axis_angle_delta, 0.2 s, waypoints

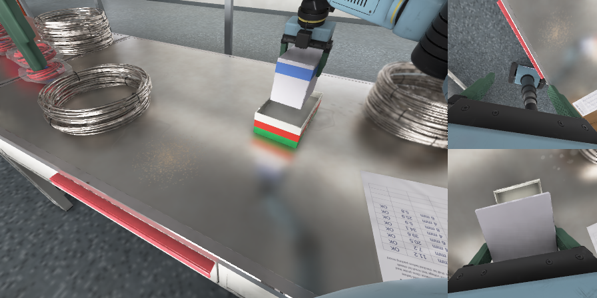R 602 -422 202, 12 -13 -98, -78 -63 -1, 99. L 384 163 368, 0 0 -100, 0 -100 0, 110. Camera 99 -25 456, 68 -22 -70, -31 -95 0

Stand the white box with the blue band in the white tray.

right position: 0.0 -0.1 -0.2; rotation: -0.79 -0.61 -0.03 0.1; gripper: 9.6
left position: -0.1 0.0 0.0
